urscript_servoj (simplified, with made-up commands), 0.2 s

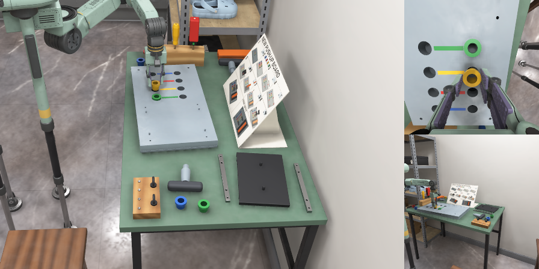R joints -39 103 81 128 74 89 12, 559 -164 87, 0 0 -100, -98 19 0, 36. Torso joints 606. Base. Camera 90 -1765 1197, 31 70 -64, 93 -35 6
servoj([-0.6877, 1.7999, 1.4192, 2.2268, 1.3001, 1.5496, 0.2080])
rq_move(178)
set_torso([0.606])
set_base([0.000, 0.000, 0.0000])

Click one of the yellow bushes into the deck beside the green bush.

servoj([-0.6859, 1.7947, 1.4312, 2.2326, 1.3112, 1.5418, 0.2029])
rq_move(203)
